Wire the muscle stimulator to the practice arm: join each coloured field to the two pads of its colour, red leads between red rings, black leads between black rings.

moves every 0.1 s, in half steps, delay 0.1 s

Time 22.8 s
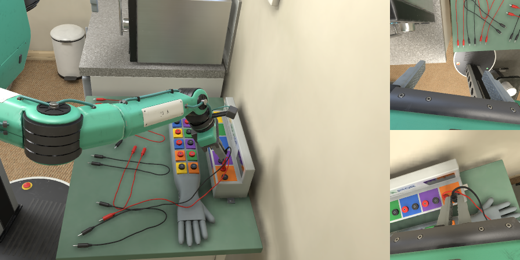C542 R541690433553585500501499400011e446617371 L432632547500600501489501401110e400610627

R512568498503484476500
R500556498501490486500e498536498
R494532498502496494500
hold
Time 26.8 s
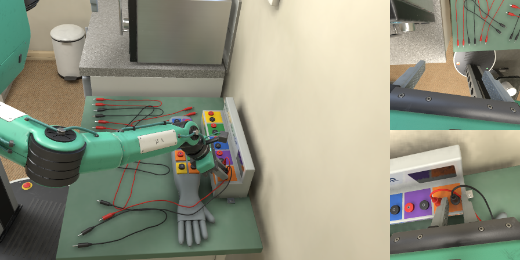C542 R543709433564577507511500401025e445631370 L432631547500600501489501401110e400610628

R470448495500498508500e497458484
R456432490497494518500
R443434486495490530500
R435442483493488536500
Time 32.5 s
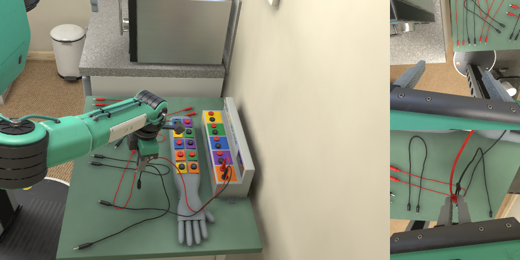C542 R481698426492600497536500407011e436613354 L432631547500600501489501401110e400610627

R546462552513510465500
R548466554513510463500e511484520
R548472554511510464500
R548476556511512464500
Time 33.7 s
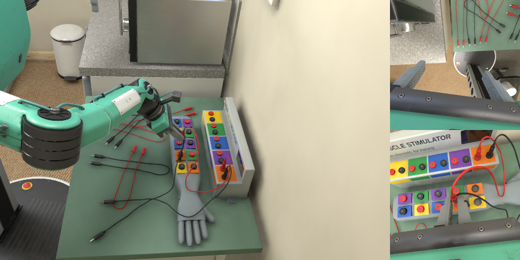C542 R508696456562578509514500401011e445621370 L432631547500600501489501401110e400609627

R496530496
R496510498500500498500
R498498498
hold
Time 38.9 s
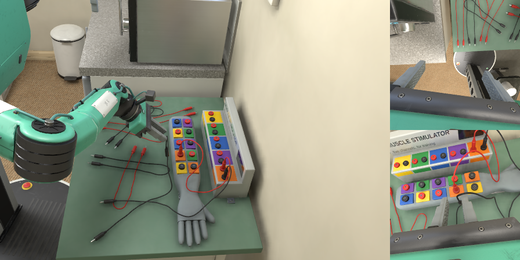C542 R495695455570571508511500401025e443622365 L432631547500600501489501401110e400610627

hold
hold
R498498498
hold
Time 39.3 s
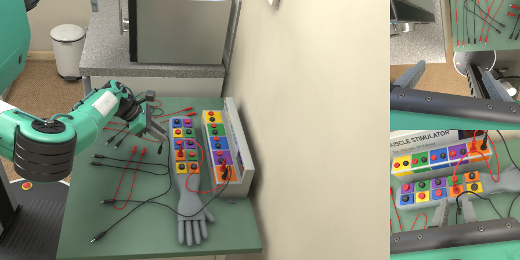C542 R495695455570571508511500401025e443622365 L432632547500600501489501401110e400610627

hold
hold
hold
hold
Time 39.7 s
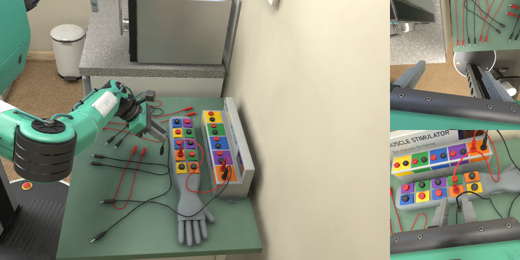C542 R495695455570571508511500401025e443622365 L432631547500600501489501401110e400610627

hold
hold
hold
R487516481500500504500
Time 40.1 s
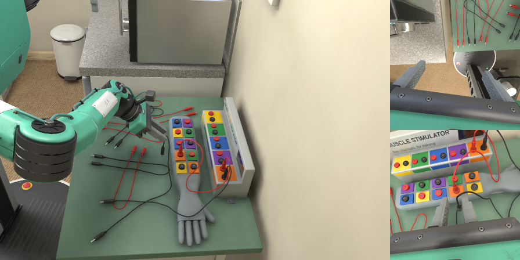C542 R495695455570571508511500401025e443622365 L432632547500600501489501401110e400610627

R478536463500500506500e487510477
R474548451500500508500
R478548449498500508500
R480548449498500508500
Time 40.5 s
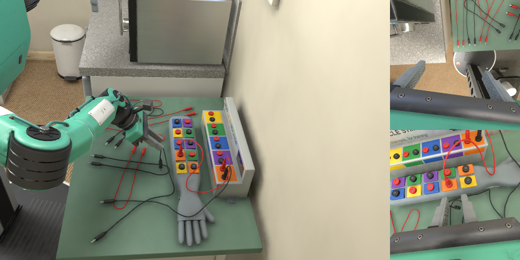C542 R492701449567573508511500401025e440624360 L432632547500600501489501401110e400610627

R484546451500500508500
R492544448500500508500e479512471
R498540450498500508500
R501528466499500514500
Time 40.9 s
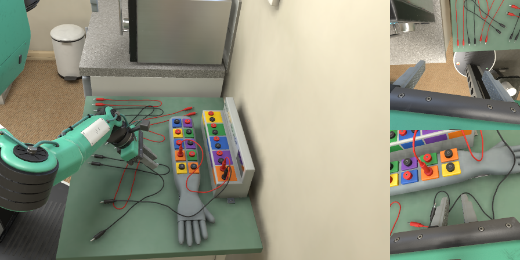C542 R489712439563577507511500401025e436628353 L432631547500600501489501401110e400610627

R497520478497500522500
R499514486497500528500
R499516486495500530500
R501518484495500532500e515474519
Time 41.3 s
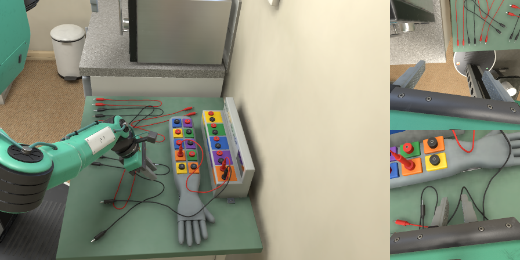C542 R489717433551586506511500401025e435626351 L432632547500600501489501401110e400609627

R501518482495500532500e517478523
R499518484497500534500
R499518484497500532500
R500514488497500528500
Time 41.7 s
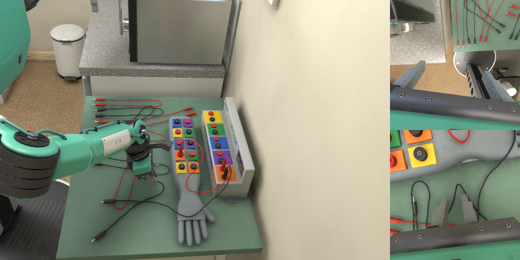C542 R490721430530595503511500401025e438622355 L432632547500600501489501401110e400609628

R498510490499500522500
R498504494
hold
R498500498498500500500
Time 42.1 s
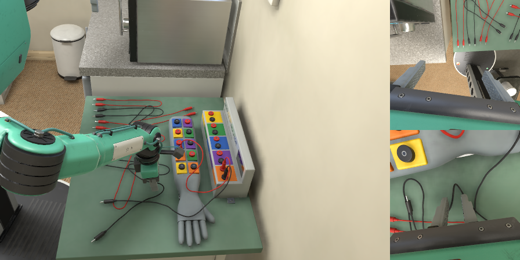C542 R490724428514599502511501401025e439623357 L432632547500600501489501401110e400609627

hold
R498498498500500500500
R496496498500500502500
R492486496498500510500
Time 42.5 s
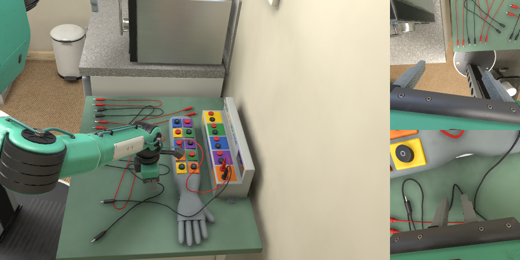C542 R490724428514599502511500401025e439623358 L432632547500600501489501401110e400609628

R486476493497502520500
R475470487497502528500
R465472483497502534500e502490504 Le504500498
R459476482497500536500
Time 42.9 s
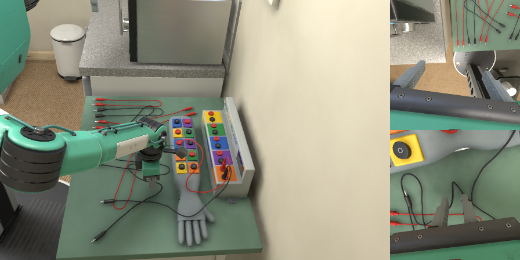C542 R487720427501600500510500401025e439621358 L432632547500600501489501401110e400609628

R457478480495500536500
R455480480495502534500
R455482480497502534500
R455484480497502536500
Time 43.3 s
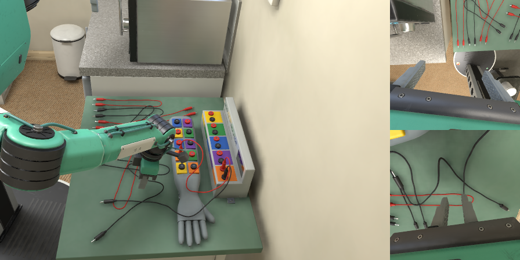C542 R479715423476597498509500400025e439621358 L432631547500600501489501401110e400610627

R455486480497502536500
R455494480497500536500e509514514
R457504480497500536500
R461518484495502534500
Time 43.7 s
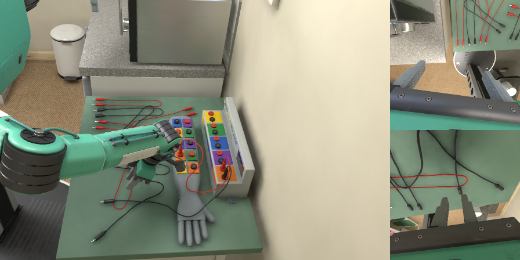C542 R470713419452588497508501400025e440623359 L432631547500600501489501401110e400609628

R467530487497502534500
R480532493497502528500
R488528496499500522500
R494516498498500512500
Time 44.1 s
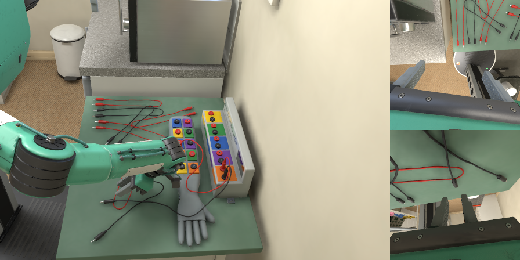C542 R464718417432574496507500400025e441631363 L432632547500600501489501401110e400609628

hold
hold
hold
R482510497500498500500
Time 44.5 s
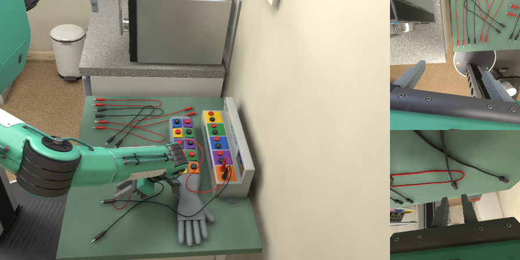C542 R463720417428570495507500400025e442634365 L432632547500600501489501401110e400609628

R468524493500496500500
R462534492500494500500
R466536493e498514500
R474536497500496500500
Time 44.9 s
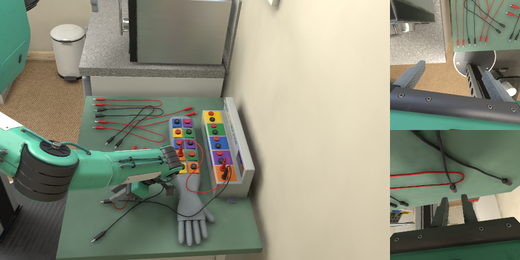C542 R458724416428570493509500400025e441636363 L432632547500600501489501401110e400609628

R486532499
R494520500
hold
hold
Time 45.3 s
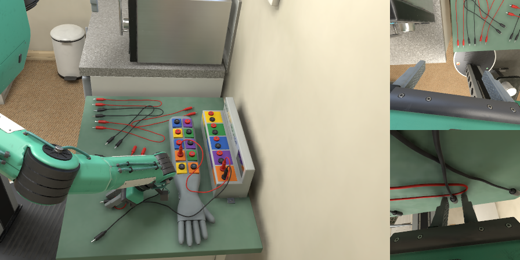C542 R455731416428569492511500401025e441639364 L432632547500600501489501401110e400609628

R498500498502500498475
R498498498
hold
hold
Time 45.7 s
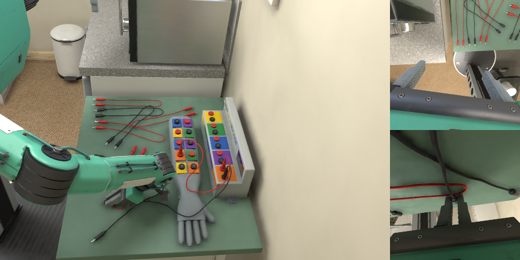C542 R455731415429570492511500401011e441639364 L432632547500600501489501401110e400609628

hold
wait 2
R500466500502500490500
R504434502501500478500
R520414507503500468500e486424461
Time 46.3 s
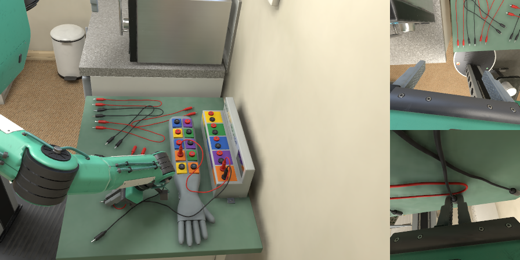C542 R455729416430571493511500401010e440637362 L432632547500600501489501401110e400609628

R533416513505500464500e487426469
R549424520504500462500e491438482
R561436526504500462500e496446494
R567444527504500462500e498454500
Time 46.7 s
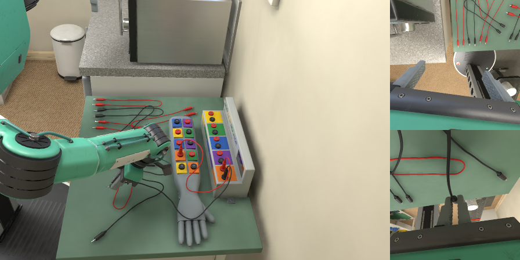C542 R462712418451587494511500401010e438622355 L432631547500600501489501401110e400609628

R567448527506500460500e500460504
R567450527506500460500e498462502
R565452527504502460500e500466506
R565452529504500460500e500468508
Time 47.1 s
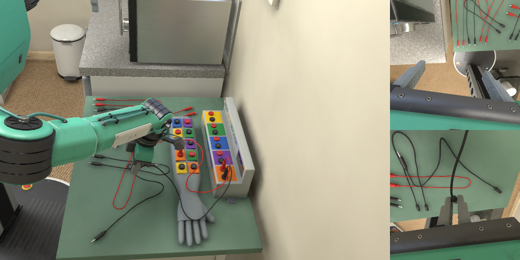C542 R476701424477597498511500401010e437612356 L432631547500600501489501401110e400609628

R567452529504500460500e502470512
R567458529504500460500
R569462529504500460500
R569470529506500460500
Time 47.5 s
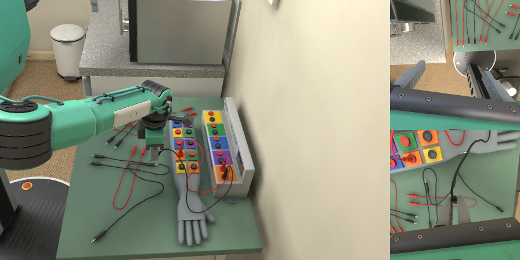C542 R489693430502600500511500401010e437606358 L432632547500600501489501401110e400609627

R571476529506500460500
R571486529504500460500e513496523
R571494531504500460500e517504529
R569512529504500460500e519518529
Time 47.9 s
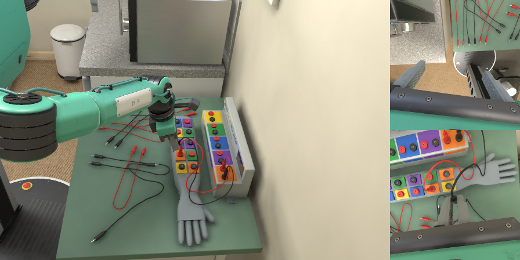C542 R506687437534594504511500401010e439604361 L432631547500600501489501401110e400609627

R559534526506502460500
R541558516506502460500
R522574507504500462500
R506572502503500470500
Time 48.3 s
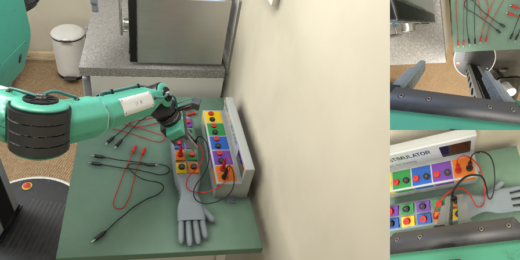C542 R519693443559581506511500401010e443611366 L432632547500600501489501401110e400609627

R496560500503500482500e504560502
R494536498502500492500
hold
hold
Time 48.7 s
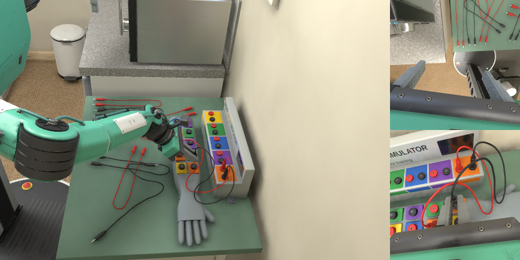C542 R520706444570571508511500401010e443623366 L432632547500600501489501401110e400610627

hold
R494506498
R492512500498500498500
R492512500
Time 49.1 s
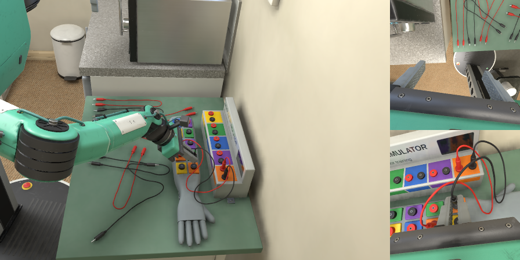C542 R520706444570571508511500401010e443623365 L432631547500600501489501401110e400610627

R496510500
R498508498
R498508498
R500504498
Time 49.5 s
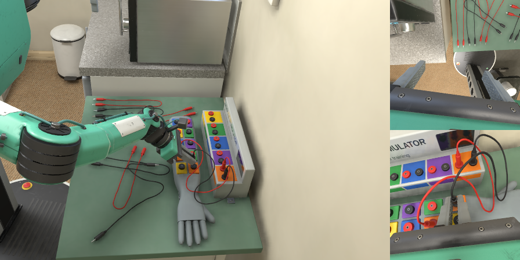C542 R519709444571570507511499401010e444626366 L432632547500600501489501401110e400610627

R500504498
R502502498
hold
R502500498
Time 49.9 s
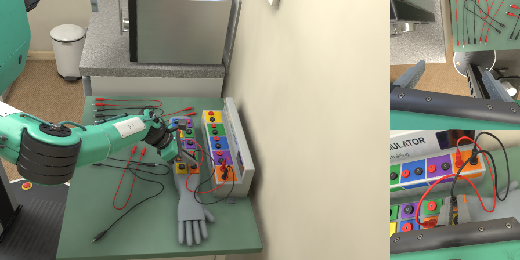C542 R519710444571570508511499401010e444626366 L432631547500600501489501401110e400610627

R504500498
R504502498
hold
hold
R504512496
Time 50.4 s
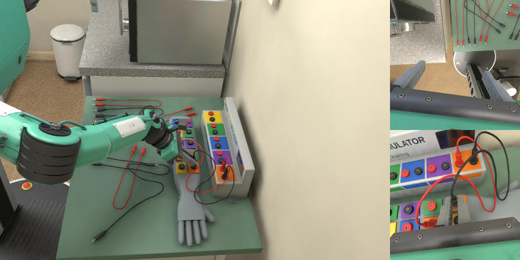C542 R519710444570571508511499401011e444626366 L432631547500600501489501401110e400610627

R504522496
R502526496
R500532496e502516508
R502534496
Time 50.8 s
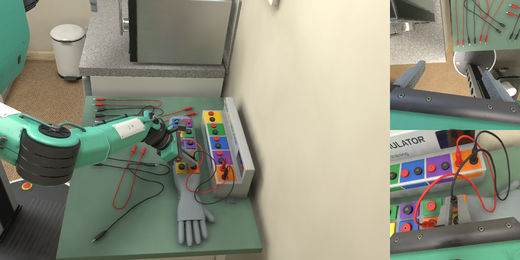C542 R519711444571570508511499401011e444628366 L432631547500600501489501401110e400610627

hold
R502522496
R502512496
R502508496
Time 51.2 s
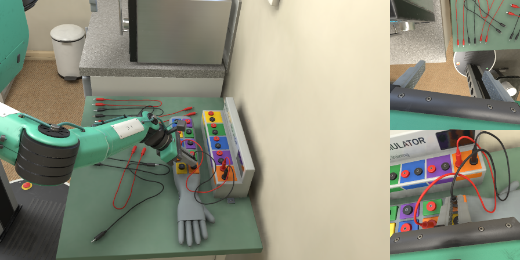C542 R519711444572569508511499401011e444628367 L432632547500600501489501401110e400610627

hold
hold
hold
R502508496
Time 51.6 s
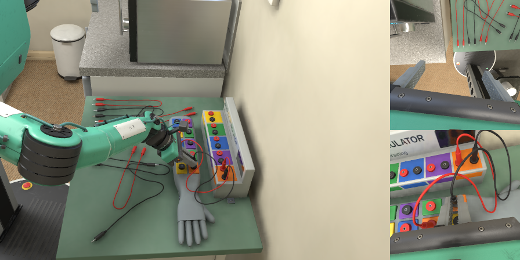C542 R520711444571570508512500401011e444628367 L432631547500600501489501401110e400610627

R502514498
R500518496
R498520496
R496522496
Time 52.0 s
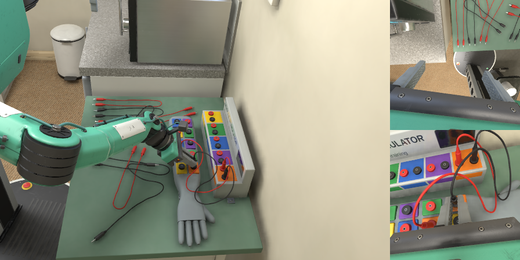C542 R520711444571570508511499401011e444628367 L432631547500600501489501401110e400609627

R498524496
R500528496
R502532496
R500534496
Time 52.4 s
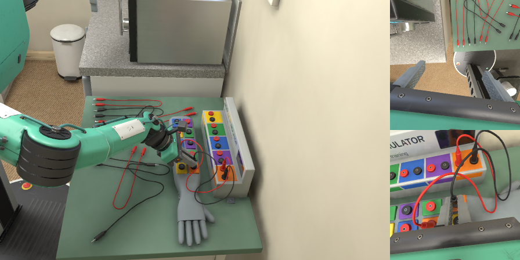C542 R520711444572569508511499401011e444629367 L432631547500600501489501401110e400609627

R498536496
hold
R496526496
R498512496e504494508
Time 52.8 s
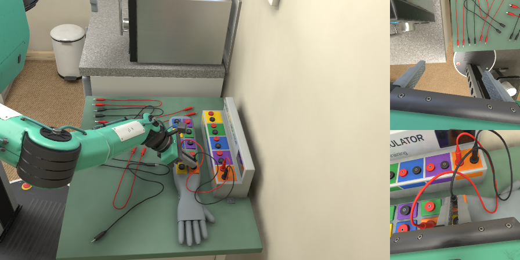C542 R520713444572569508511499401011e444630367 L432631547500600501489501401110e400610627

R498500496
R498496496
hold
hold
